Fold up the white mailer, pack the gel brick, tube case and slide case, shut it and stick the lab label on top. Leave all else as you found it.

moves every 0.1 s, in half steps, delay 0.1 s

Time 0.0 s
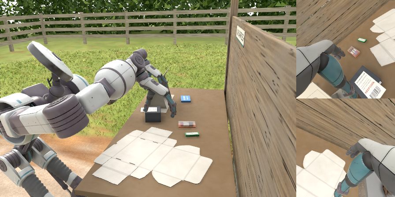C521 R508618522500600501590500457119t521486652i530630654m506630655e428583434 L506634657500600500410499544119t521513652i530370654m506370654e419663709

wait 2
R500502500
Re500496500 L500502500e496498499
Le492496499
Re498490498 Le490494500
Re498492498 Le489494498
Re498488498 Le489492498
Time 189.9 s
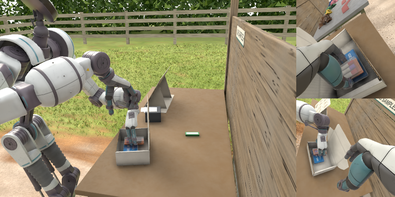C521 R465603499500600500572500570080t521508653i530608654m506608654e368571402 L470679562509600500500500600053t522482654i529409654m506408654e404653675

hold
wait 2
L500500500t500493499i500504499m500502499
L500502500t501500500i500501500m500501500
L500504500t500501500i500499500m500499500
hold
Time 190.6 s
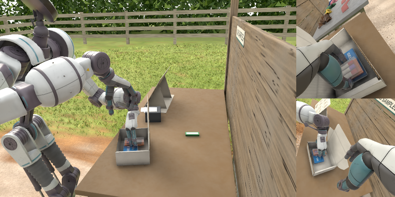C521 R465603499500600500572500570080t521508653i530608654m506608654e368571402 L470680562509600500500500600055t522484653i529408654m506408654e404653675

Lt499500500i500499500m500498500
Lt500501500i500499500
L500494500t500505500i500494500m500495500
L500484500t500507500i500488500m500490500
L496456501t500505500m500490500e510498496
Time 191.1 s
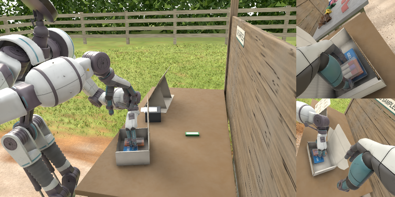C521 R465603499500600500572500570080t521508653i530608654m506608654e368571402 L470680562509600500500500600063t522487654i530403655m506404655e404653675

L492426501t500501500
L485396509
L484388527
L482418572500500500500
L481460615500502500500t500499500
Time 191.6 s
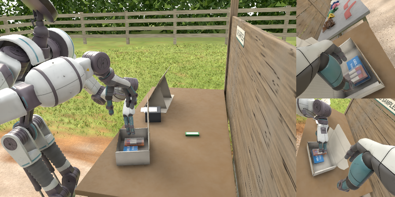C521 R465603499500600500572500570080t521508653i530608654m506608654e368571402 L468661564510600500500500600074t522490654i530395654m506395654e409650676

L482486643500502498500e429452622
L487492648500502498500e421444619
L502494646500502498500e429436609
L526496640502502498500e445430595
L560500626502502498500e475442565
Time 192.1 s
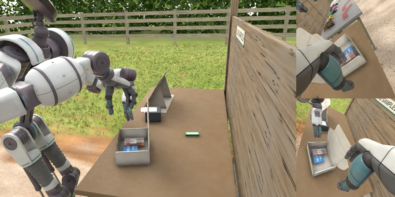C521 R464603499500600500572500570080t521508653i530608654m506608654e368571402 L465654600512599499502501600073t522489654i530395654m506395654e395637704

L590500611502502498500e504458536
L611502593502502498500e534476506
L624502574501502496500e555488487
L632506549501502496500e573500465
L636514524501502496500e589508448
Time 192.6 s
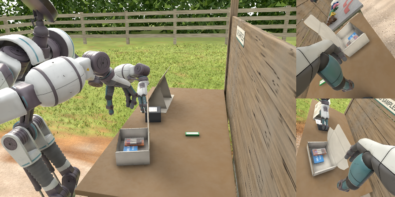C521 R465603499500600500572500569080t521508653i530608654m506608654e368571402 L490654624514599498504501600073t522489654i530395654m506395654e396628711

L636518489503502495500e600514430
L633524461503502495500
L627526436503502495500
L621528425501502496500
L616530417501502496500
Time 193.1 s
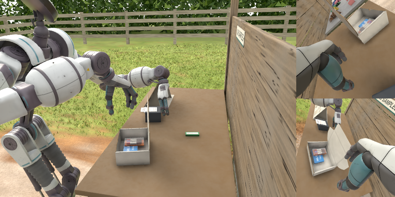C521 R465603499500600500572500570080t521508653i530608654m506608654e368572402 L524659617516599498506501600073t522489654i530395654m506395654e421630693

L616530417501502494500
L617528415
L614532418501502494500
L599540428
L579550442
